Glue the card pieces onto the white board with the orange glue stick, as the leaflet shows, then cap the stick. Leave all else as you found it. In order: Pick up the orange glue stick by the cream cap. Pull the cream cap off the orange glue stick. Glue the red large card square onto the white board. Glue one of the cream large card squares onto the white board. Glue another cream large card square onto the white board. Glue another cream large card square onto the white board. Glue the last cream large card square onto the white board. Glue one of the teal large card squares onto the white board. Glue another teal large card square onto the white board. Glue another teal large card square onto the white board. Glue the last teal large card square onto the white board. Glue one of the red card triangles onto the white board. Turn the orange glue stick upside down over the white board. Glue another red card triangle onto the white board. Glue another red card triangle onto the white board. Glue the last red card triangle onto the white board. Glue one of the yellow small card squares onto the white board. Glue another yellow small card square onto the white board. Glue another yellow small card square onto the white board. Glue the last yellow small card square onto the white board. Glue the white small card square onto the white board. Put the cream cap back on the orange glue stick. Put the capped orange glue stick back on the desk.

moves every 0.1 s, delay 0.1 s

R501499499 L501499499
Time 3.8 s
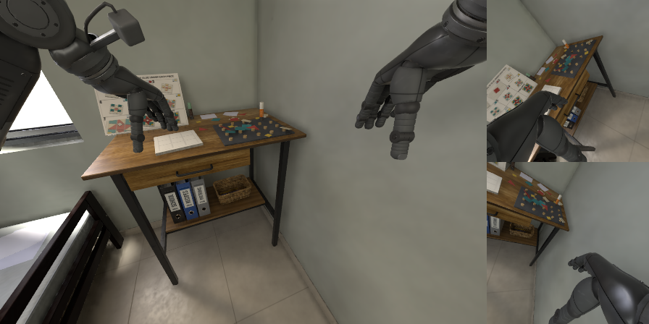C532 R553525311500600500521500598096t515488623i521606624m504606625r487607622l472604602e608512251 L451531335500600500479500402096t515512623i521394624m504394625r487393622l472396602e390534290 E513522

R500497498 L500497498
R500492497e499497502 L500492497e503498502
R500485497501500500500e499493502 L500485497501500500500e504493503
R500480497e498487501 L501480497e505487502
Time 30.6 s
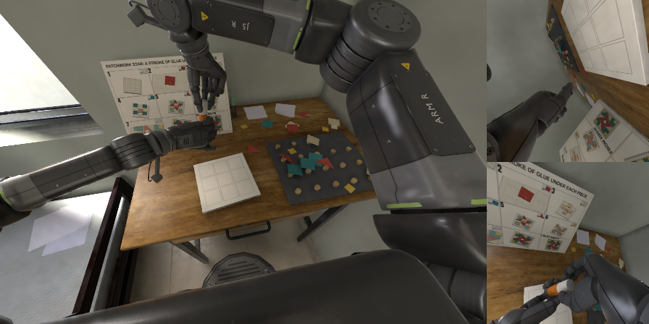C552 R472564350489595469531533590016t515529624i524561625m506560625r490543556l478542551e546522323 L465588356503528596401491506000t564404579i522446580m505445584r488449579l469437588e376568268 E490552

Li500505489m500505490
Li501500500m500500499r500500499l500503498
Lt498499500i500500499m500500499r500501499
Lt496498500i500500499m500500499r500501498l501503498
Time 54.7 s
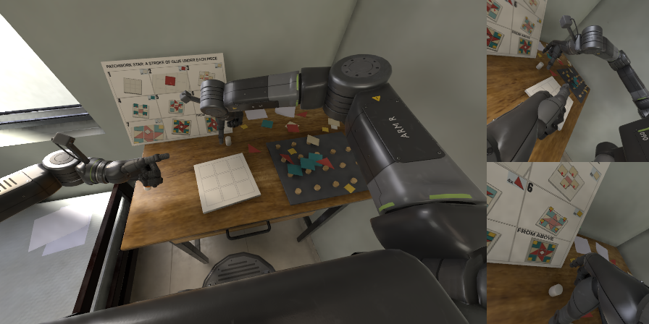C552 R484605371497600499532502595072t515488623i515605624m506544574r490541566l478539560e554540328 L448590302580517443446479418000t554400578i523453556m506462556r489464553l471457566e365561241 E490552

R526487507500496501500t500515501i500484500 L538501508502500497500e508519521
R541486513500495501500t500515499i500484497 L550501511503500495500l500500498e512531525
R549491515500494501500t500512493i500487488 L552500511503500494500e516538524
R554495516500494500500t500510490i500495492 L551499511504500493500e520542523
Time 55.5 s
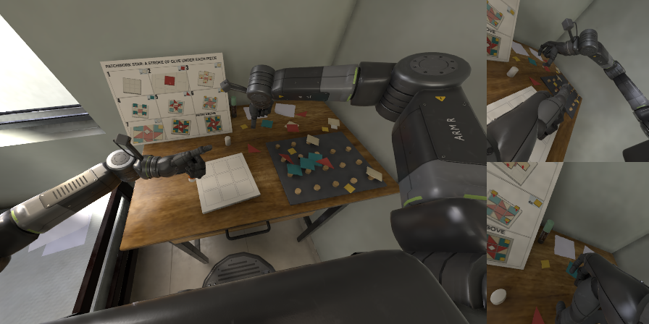C552 R514600381496600499520502598038t516510616i516582613m506544574r490541566l478539560e582538322 L479590310582510443444493418000t554400578i523453556m506462556r488464553l471457566e376583257 E490552

R553504517500495501500t500502499i500499500m500500499r500499500l501500500 L547504511505499492500l500500498e537536520
R553507516501495500500t500505499i500495498m500500499r500500499l500500499 L539508509505499491500e535533514
R553509516501495500500t500508498i501493497m500500497r500500497l500500497 L529511506504499492500e529527508
R550512515501495500500t500510498i501490497r500500497l501500497 L516508502
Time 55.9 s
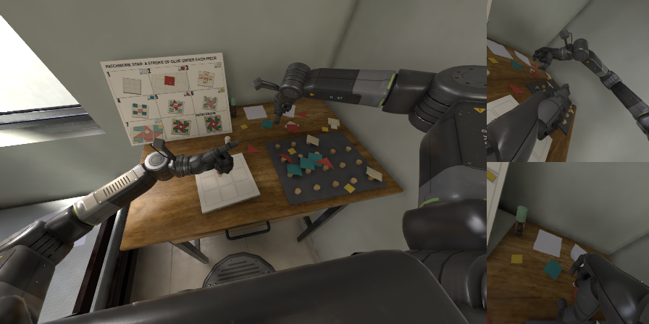C552 R535602388495600499513502599031t515515613i516578613m506544573r490540565l479539559e596540315 L497592315583503444444505417000t554400578i523453556m506462556r488464553l471457565e390597266 E490552

R546516514501494501500t500496499i500504500m500500502r500500502l500500501 L505503499501500498500
R535521511501495501500t500492498i499509501r500500502l500500502
R524523508501496500500m500500503r500500502l500500502
R511516503r500500501l500500501
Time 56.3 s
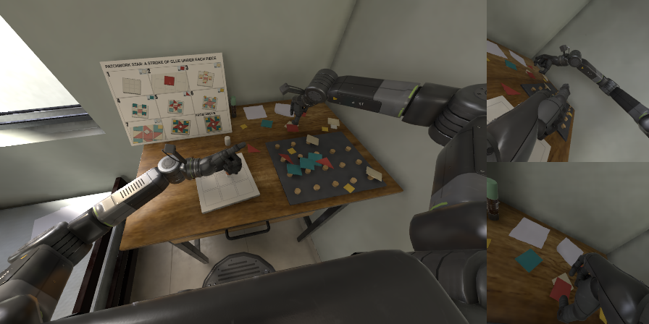C552 R554610395494600499504501600031t515515611i516579611m506543574r490540565l479539559e605546310 L501594316583501444445509417000t554400578i523453556m506462556r488464553l471457565e394601266 E490552

hold
hold
hold
hold
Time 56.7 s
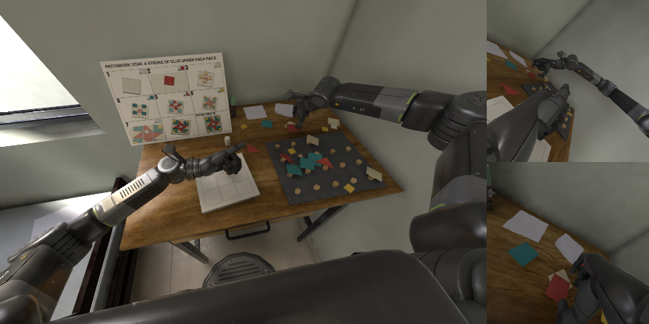C552 R556613395494600500503500600034t516513610i515581611m506544574r490540566l478539559e606547309 L501594316583501444445509417000t554400578i523453556m506462556r488464553l471457565e394601266 E490552

hold
R498498499 L498499499
R497497498
hold
hold
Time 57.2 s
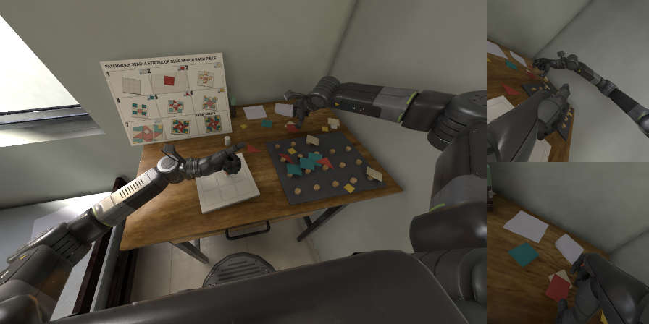C552 R556613395494600500503500600034t516513610i515581611m506544574r490540566l478539559e606547309 L501594316583501444445509417000t554400578i523453556m506462556r488464553l471457565e394601266 E490552

hold
R498509499e497499502 L499499499
R498518499e495505505
R498515499e496504503
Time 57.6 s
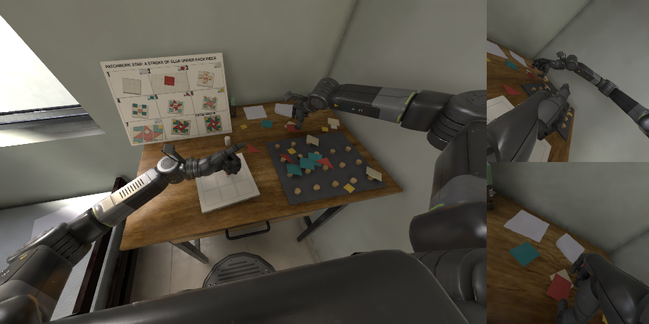C552 R555617395494600500503500600034t516513610i515581611m506544574r490540566l478539559e605547310 L501595316583501444445509417000t554400578i523453556m506462556r488464553l471457565e394601266 E490552

Re499503501
hold
R499498498
hold
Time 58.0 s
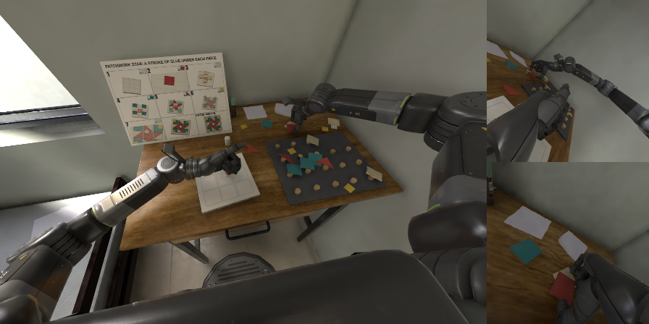C552 R555618395494600500503500600034t516513610i515581611m506544574r490540566l478539559e605548310 L501594316583501444445509417000t554400578i523453556m506462556r488464553l471457565e394601266 E490552

R499502499
R499508499
R499510499
R499508499
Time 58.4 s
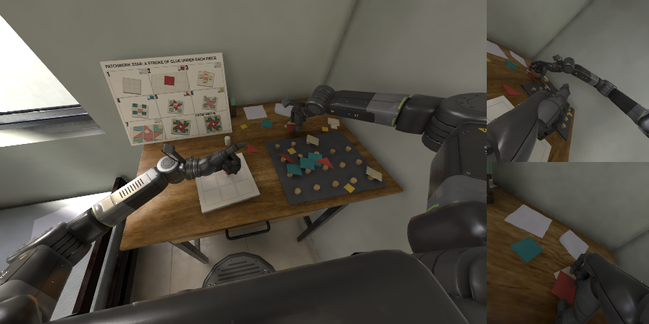C552 R555621395494600500503501600034t516513610i515581611m506544574r490540566l478539559e604549311 L501594316583501444445509417000t554400578i523453556m506462556r488464553l471457565e394601266 E490552

R499503499 L499501498
L499505498501500501500
R499502498t501505496i501496496 L498507498
R499503498i501495497 L499506499
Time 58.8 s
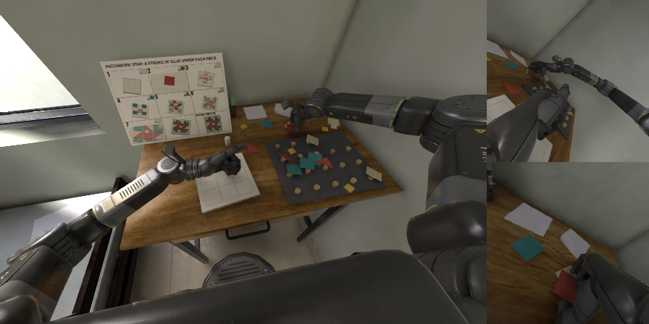C552 R555622395494600500503500600033t516514610i515580610m506544574r490540566l478539559e604549311 L501596316583502444444509417000t554400578i523453556m506462556r488464553l471457565e394602266 E490552

L497503499
R499500499t500504499i500496500 L494502497l500500498
Rt499502500i500498500 L490502496
Rt500504499i501496499m500500498r500500498l501500498 L488502496
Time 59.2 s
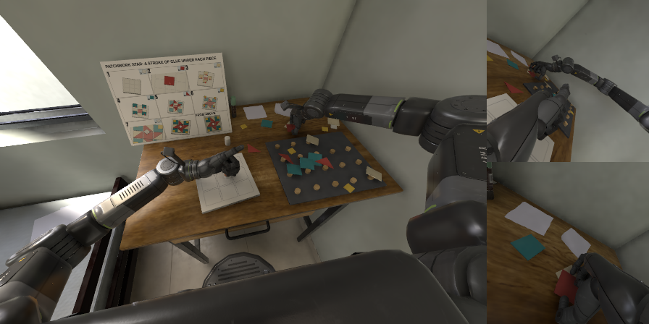C552 R555622395494600500503500600028t516517607i516577608m506544574r490540566l478539559e603550311 L499597315583502444444510418000t554400578i523453556m506462555r488464553l472457565e393602265 E490552

R499498499m500500497r500500497 L488501496
R499494499t501505499i501495499m500500497l501500497 L488501496
R499488499t500504499m500500497r500500497 L488501496
R499482499m500500497r500500497l500500497 L488501495
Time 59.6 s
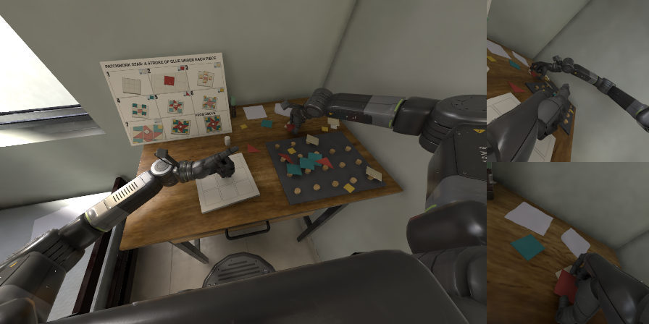C552 R555621395494600500503500600028t517518607i517577608m506544571r490540563l479539557e604549311 L495597314583503444444510418000t554400578i523453556m506462555r488464553l472458565e391601262 E490552

R499483498 L490501496
Rm500500497r500500497l500501498 L494501497
hold
Rm500500497r500501498l500501498
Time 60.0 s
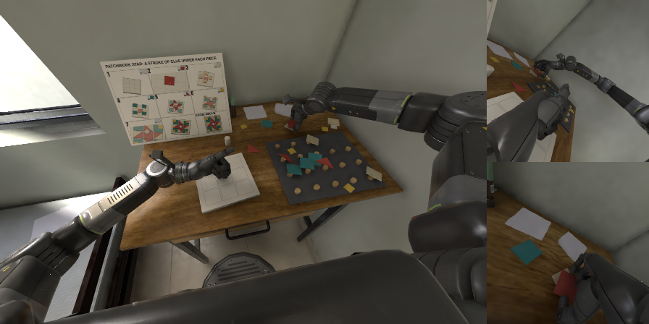C552 R555617395494600500503500600028t517518607i517577608m506544568r490540560l479540554e605548311 L493597313583503444444510418000t554400578i523453556m506462555r488464553l472458565e390601261 E490552

hold
R498497498
R491489491500498500500m500501498r499501499l500501499 L497496498
R481482483500496500500 L495490498
R469480473500495499500 L486483496497499503500l500500498
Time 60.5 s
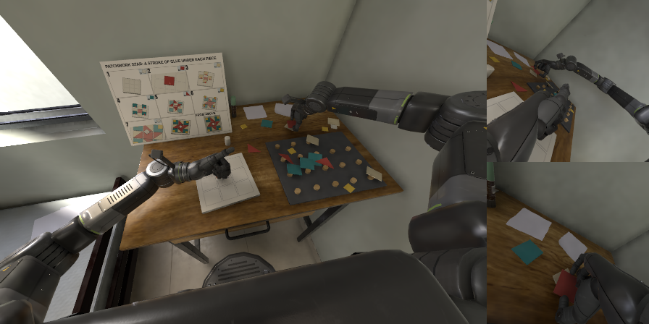C552 R553615393494600500502501600028t517518607i517577608m506544565r490541558l478541552e605546309 L493596313583502444444510418000t554400578i523453556m506462555r488464553l472458565e389600260 E490552

R462484465500494499500 L475482493496500507500
R457488461500493500500 L460486490495500510500e467464486
R456491460500493500500 L451491487494500511500e466462478
R456494459500494500500 L445495487494500511500r500498497e468464472
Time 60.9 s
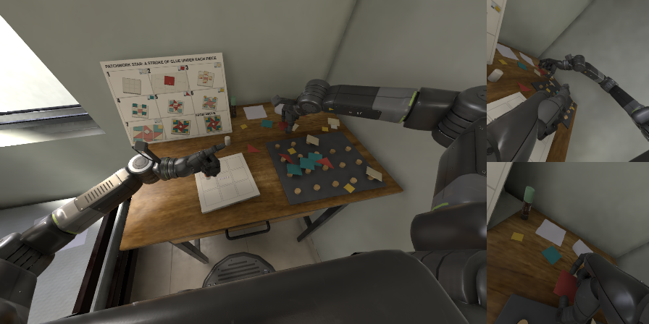C552 R538609380495600500493500600028t517518607i517577608m506545564r490542558l478541552e605544310 L481591311583508444444499417000t554400578i523453556m506462555r488464552l472458565e377588255 E490552

R457495460500495500500 L445497487495501510500e474469471
R457497460499495500500 L445497487495501509500e479471472
R457497461499494500500 L447497487495501509500e482472472
R457499461499494500500 L453497489496501507500l500500498
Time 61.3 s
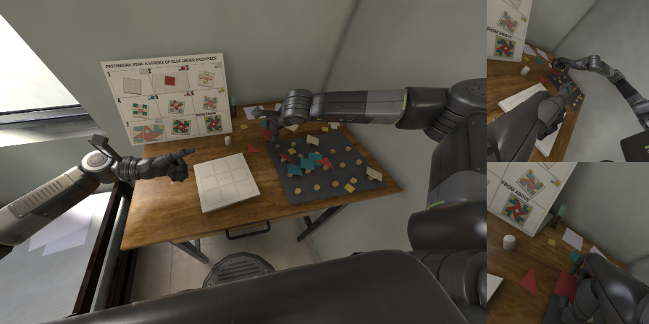C552 R521608364495600499486500599028t517518607i517577608m506545564r490542558l478541552e599543315 L459590306581515444446485417000t554400578i523453556m506462555r488464552l472458565e368575243 E490552

R458499460500495501500 L462497491498501504500
R457500460500494501500e470496516 L478498494
R458502460500494500500e465497517 L492499497
R458504461500493500500
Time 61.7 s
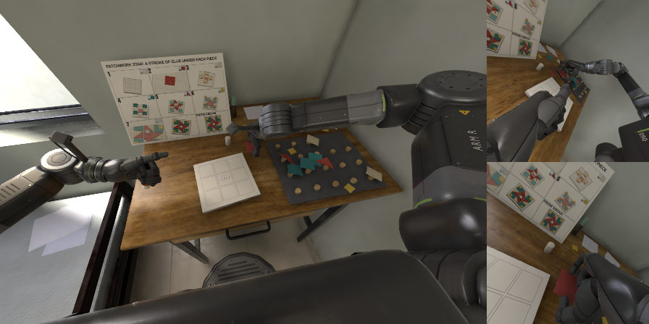C552 R506608350495600499479500598028t517518607i517577608m506545564r490542558l478541552e591542319 L446589303580517443446480418000t554400578i523453556m506462555r488464552l472458565e366571238 E490552

R460505462500493500500 L502499500500500501500
R466510467499494500500 L502499499
R474511474499495501500
R486508484500496501500
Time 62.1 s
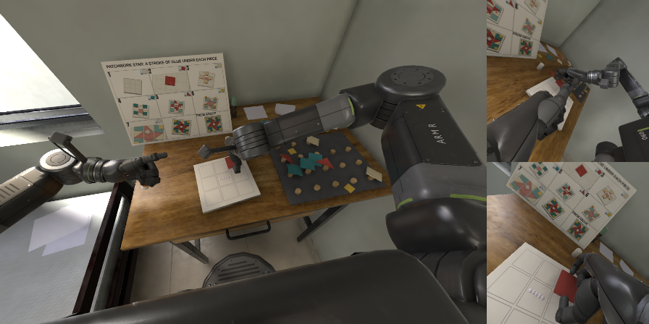C552 R489611335495600498470500595028t517518607i517577608m506545564r490542558l478541552e576544325 L446590303580517443446479418000t554400578i523453556m506462555r488464552l472458565e366571238 E490552

R496503494
R501500499500500500500
hold
hold
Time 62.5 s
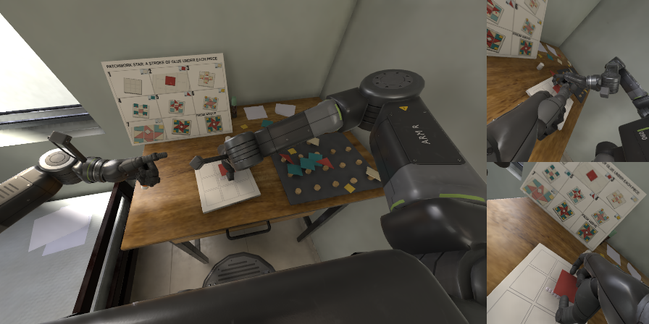C552 R485613332495600498467500594028t517518607i517577608m506545564r490542558l478541552e572546326 L446589303580518443446479418000t554400578i523453556m506462555r488464552l472458565e366571238 E490552

hold
hold
R503499500 L503500500
hold
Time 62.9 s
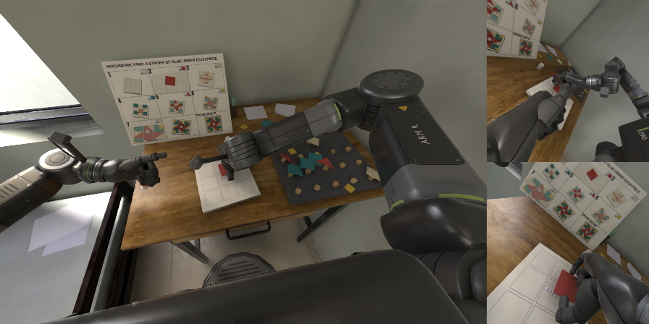C552 R486613332495600498467500595028t517518607i517577608m506545564r490542558l478541552e572546326 L446590303580518443446479418000t554400578i523453556m506462555r488464552l472458565e367571238 E490552

hold
L501498499
hold
hold
R499505491500501501500
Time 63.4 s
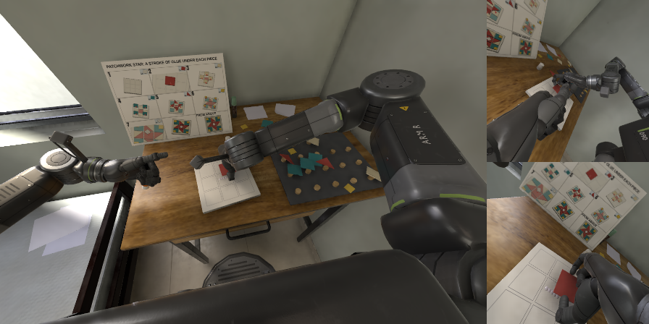C552 R486613332495600498467500595028t517518607i517577608m506545564r490542558l478541552e572546326 L447590303580517443446479418000t554400578i523453556m506462555r488464552l472458565e367571238 E490552

R497510484501502503500
R496513483
R496511487
R498509492
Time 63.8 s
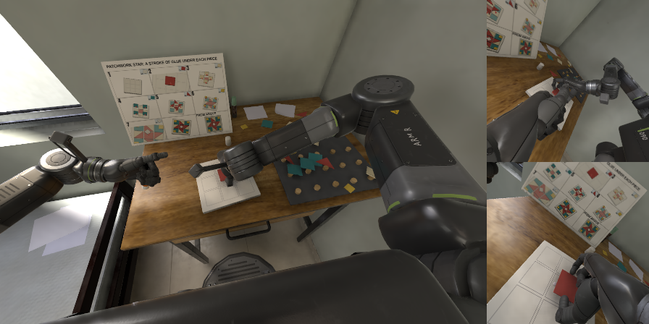C552 R484617327493600499469499595028t517518607i517577608m506545564r490542558l478541552e569550327 L447590303580518443446479418000t554400578i523453556m506462555r488464552l472458565e366571238 E490552

R500507497
hold
Ri500496499r500501500
R501498499t500501500i500499500r500501500
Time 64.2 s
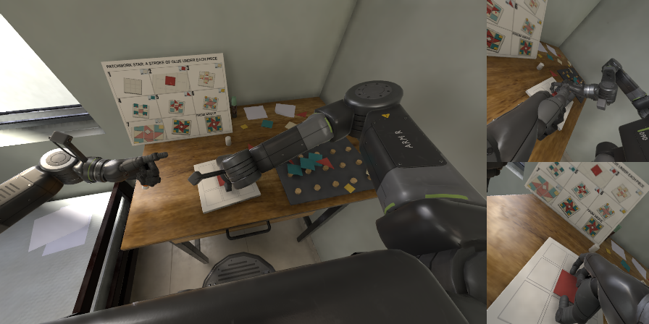C552 R484620326492600499469499595028t517518607i516577608m506545564r490542558l478541552e568551327 L447590303580518443446479418000t554400578i523453556m506462555r488464552l472458565e367571238 E490552

R501497499t500499500i500501500r500499500
R501496499t500498500i500502500r500499500
R502496499t500501499i500498499m500499510r500498508l501498508
R502497500t500505499i500495499m500499509r500499507l501498506
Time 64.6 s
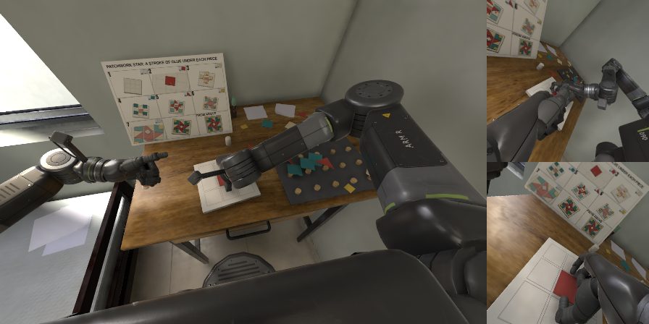C552 R484619326492600499469499595029t517517607i516578608m506544566r490541559l479540553e568551327 L447590303580518443446479418000t554400578i523453556m506462555r488464552l472458565e367571238 E490552

R503499500t500503500i500499500m500499509r500500507l500499506
Rt500507500i500495500m500500503l500500502
Rt501509500i501495500
R501502500i501494500
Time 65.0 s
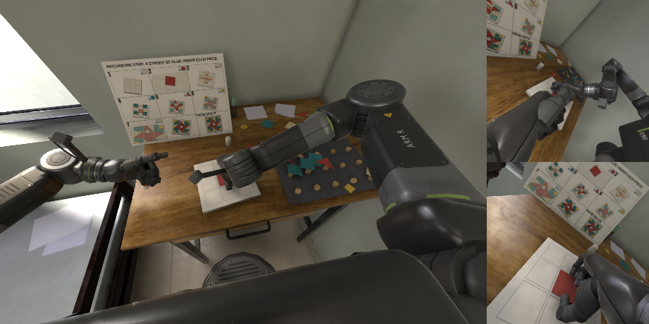C552 R484619326492600499469499595019t517524606i517572608m506543574r490541566l479539559e569551327 L447590303580518443446479418000t554400578i523453556m506462555r488464552l472458565e367571238 E490552

R501505500i501495500
R501505499t500499500i500495500
hold
Rt500499501
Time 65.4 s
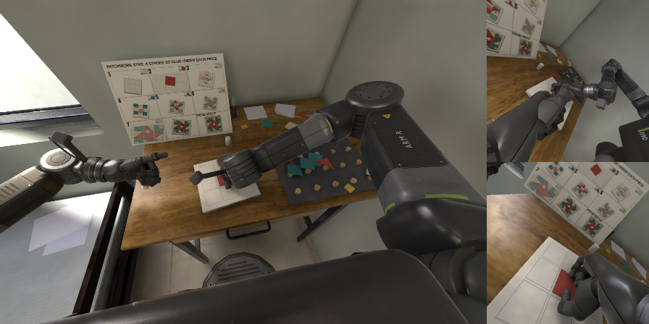C552 R484620326492600499469499595011t517528605i517566607m506543574r490541566l479539559e569552327 L447590303580518443446479418000t554400578i523453556m506462555r488464552l472458565e366571238 E490552

Rt500497501
Rt500501500i500497499m500500498r500500498l500500499
R502497499t500502500i501496499m500500497r500500497l501500497
R502488498m500500497
R505480503500502500500t500500501i500501501m500500502r500500502l500500501
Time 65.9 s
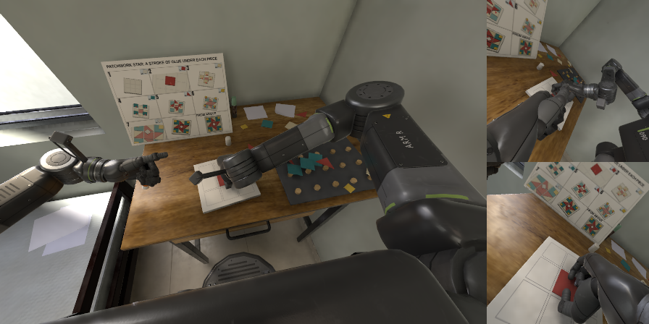C552 R484619326493600499469499595008t517530606i518562606m506543571r490540563l479539557e569551327 L447590303580517443446479418000t554400578i523453556m506462555r488464552l472458565e367571238 E490552

R512478511500506500500t500499501m500500502r500500502l500500502
R522481521500511500500t500493501i499508501r500500502 L511499504501500499500
R532485529500515499500t499489501i498512500m500501501r500500501l500500501 L527500512501500498500
R538488536499517499500t498485504i497515504 L541501519502500496500
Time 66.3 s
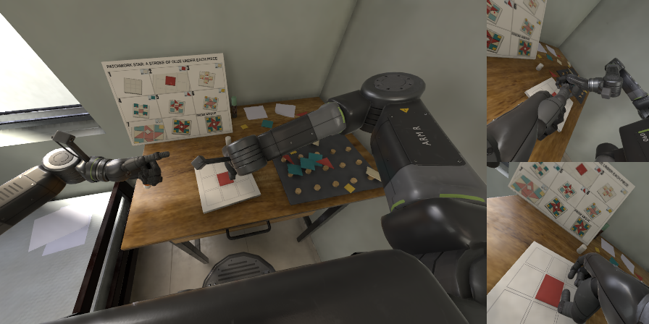C552 R492611334493600500482499598017t517524607i517570608m506543573r490540566l479539559e576546326 L451590305580517443446481418000t554400578i523453556m506462555r488464552l472458565e368574242 E490552

R541491539499516499500m500500501 L546500523503500494500
R541493540500515500500i499506503 L547499524504500492500e520524534
R541495540501514499500e526494489 L547499523504500492500e522522534
R540496539500513499500 L546500522504499492500
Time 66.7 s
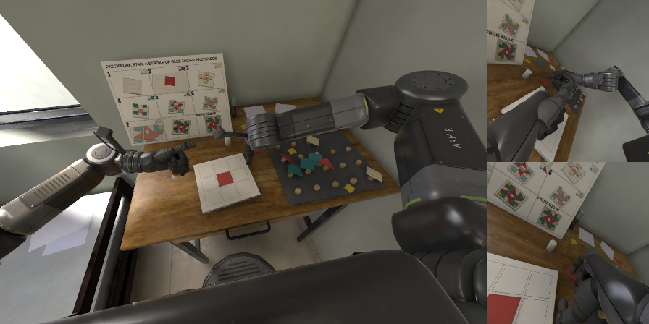C552 R507609350494600500503500600033t515514610i515580611m506543574r490540566l478539559e587544321 L469590315581511443444490418000t554400578i523453556m506462555r488464552l472458565e376583255 E490552

R540496539500513499500t500499500 L546500522504499492500
R541497539500513500500 L546501522504499492500
R541498539500512500500 L546502522504499491500
R541499540501512500500 L542506520504499490500
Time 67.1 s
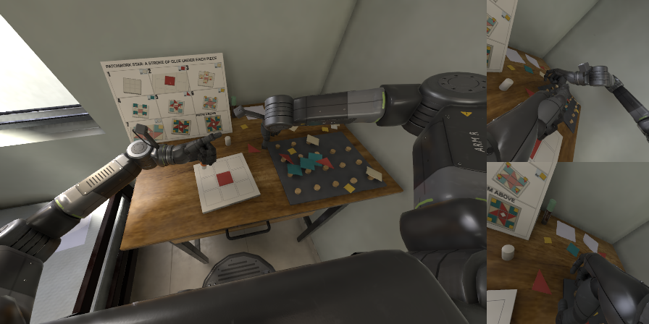C552 R524608366494600500521501598034t515513610i515581611m506543574r490540566l478539559e596543317 L487590324583505444444501417000t554400578i523453556m506462555r488464552l472458565e389594268 E490552

R540500540501513499500 L533510515504499491500
R540501539501514499500 L521510509503499493500e529523505
R539501538500514499500 L509505503
R539502538501515500500
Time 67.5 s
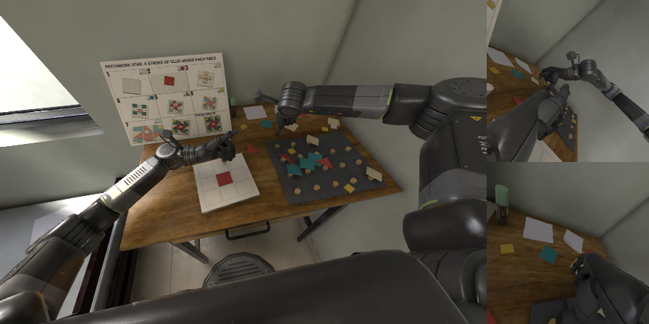C552 R540609382495600501539501592034t515513610i515581611m506543574r490540566l478539560e597544315 L497594329583498444445510417000t554400578i523453556m506462555r488464552l472458565e400603271 E490552

R537503538501517500500
R533507534501517500500
R527510528501515499500
R518509518501510499500
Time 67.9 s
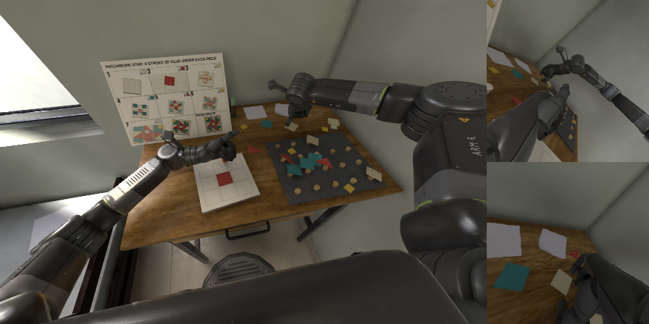C552 R554612397495600503558500581034t515513610i515581611m506543574r490540566l478539560e594547317 L497594329583499445445510417000t554400578i523453556m506462555r488464552l472458565e400603271 E490552

hold
hold
R499498498
hold
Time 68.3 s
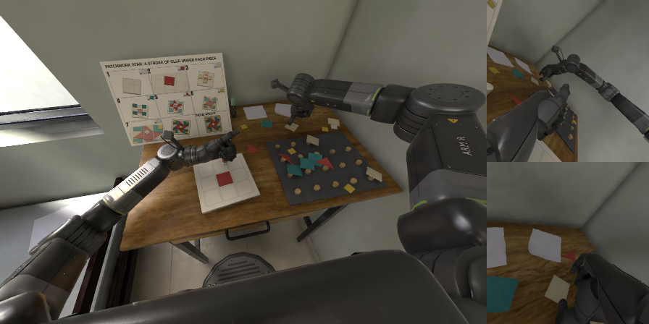C552 R556613399496600503561500579034t515513610i515581611m506543574r490540566l478539560e593548318 L497593329583499445445510417000t554400578i523453556m506462555r488464552l472458565e400603271 E490552

hold
hold
R498499499 L498499499
L498499499501500500500
R498498499 L498499499
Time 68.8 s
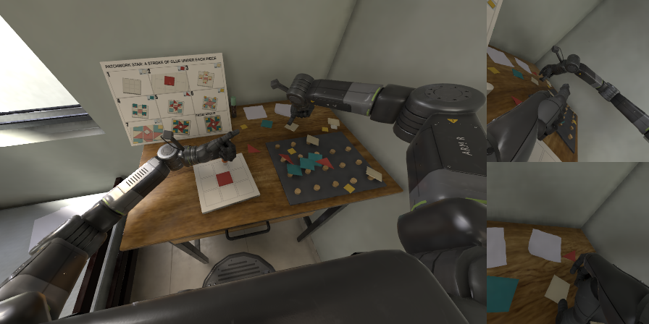C552 R556613399496600504561500579034t515513610i515581611m506543574r490540566l478539560e593548318 L497594329583499445445510417000t554400578i523453556m506462555r488464552l472458565e400603271 E490552

hold
hold
hold
R499510497500499500500
R499520496500498500500
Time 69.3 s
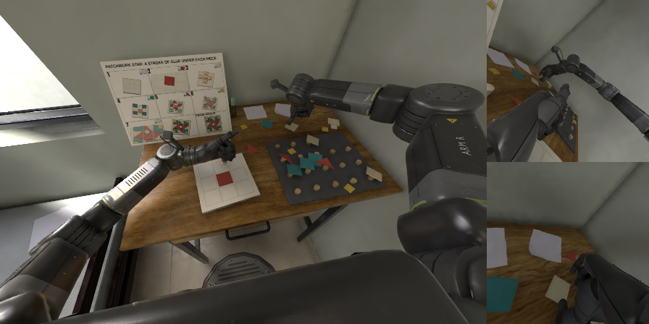C552 R555614399496600504561500579034t515513610i515581611m506543574r490540566l478539560e593549318 L496594329583499445445510417000t554400578i523453556m506462555r488464552l472458565e400603271 E490552

R499523496
R499516499
R499510499
R499506499
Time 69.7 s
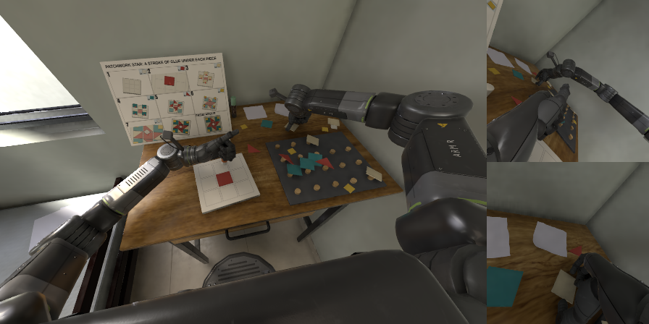C552 R555622398496600503560500580034t515513610i515581611m506543574r490540566l478539560e592552318 L496594329583499445445510417000t554400578i523453556m506462555r488464552l472458565e400603271 E490552

L499504498
Rt501503497i501498496 L499508498
R500503499t501505496i501495496 L499509499
R500503499 L499505499
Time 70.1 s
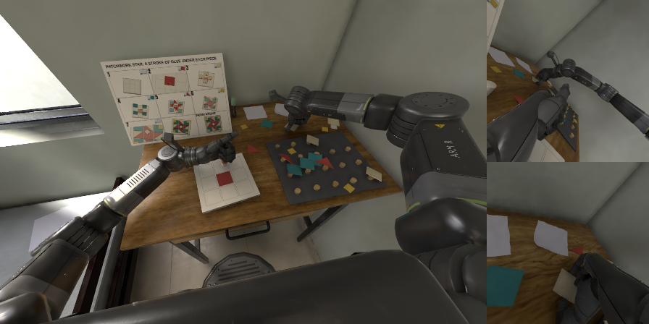C552 R555622399496600503560500580032t516514609i516579609m506543574r490540566l478539560e592552319 L496596329583499445445510417000t554400578i523453556m506462555r488464552l472458565e401603271 E490552

Rt500504499i500496500 L496502498
Rt500504500i500498500 L492501496l500500498
R499500499t500502500m500500499r500500499 L489501495499500500500
R499500499t500504499i500496499m500500497r500500497l501500497 L488501496
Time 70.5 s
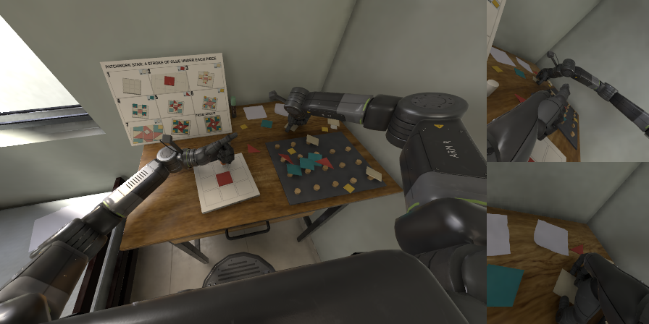C552 R555623399496600504560500580028t516517607i516577608m506543574r490540566l478539560e592553319 L494596328583499444445511417000t554400578i523453556m506463555r488464552l472459565e399604269 E490552

R499496499 L489501496
R499492499t500505499i501495499m500500497r500500497 L489501496
R499485499t500504499m500500497r500500497l501500498e502491499 L489501496
R500482499e502490499 L489501495
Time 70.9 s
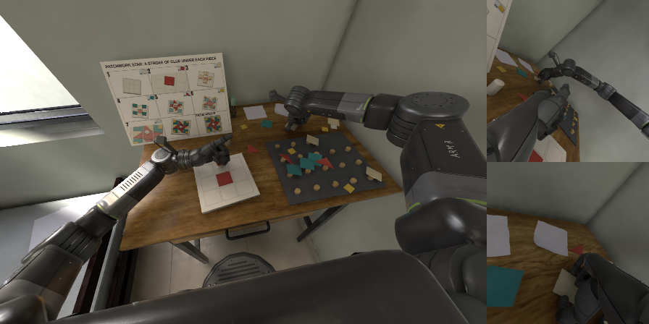C552 R555620398496600503560500580027t516518607i516577608m506543571r490540562l479539556e592551318 L490596327583499444445511417000t554400578i523453556m506463555r488464552l472459565e397603267 E490552

R500486499500500500500m500500497r500500497l500500498e501491499 L492501496
R499492499e500496500
Rm500500497r500501497l500501498
hold
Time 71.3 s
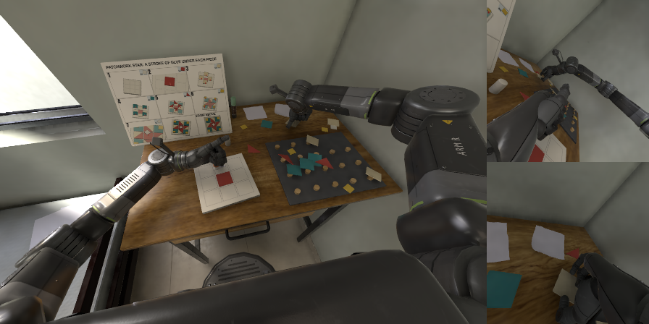C552 R555617399496600503560500580027t516518607i516577608m506543567r490540559l479539554e593549318 L489596326583499444445511417000t554400578i523453556m506463555r488464552l472459565e396603266 E490552

hold
Rm500501498r500501499l500501499
R498498498 L498500499
R491490493500496500500 L497495499
R482482487500491500500 L495489498499500501500
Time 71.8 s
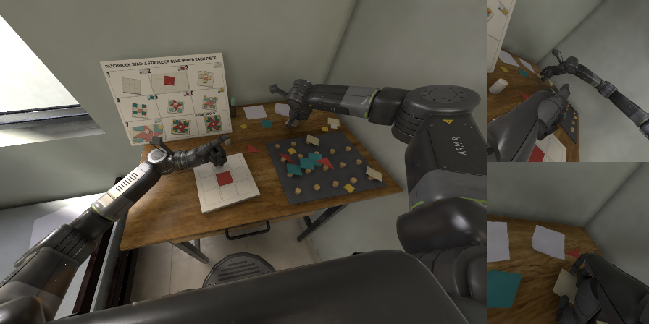C552 R555617398496600503560500580028t516518607i516577608m506544565r490542558l479541553e593548318 L489596326583499444445510417000t554400578i523453556m506463555r488464552l472459565e396603266 E490552

R471480478500486500500 L487483493498500504500
R462483471500483499500 L478482486496500508500
R456487467500482499500 L465487479495500511500e463470482
R453490465500483500500 L455491474495500512500e460467474
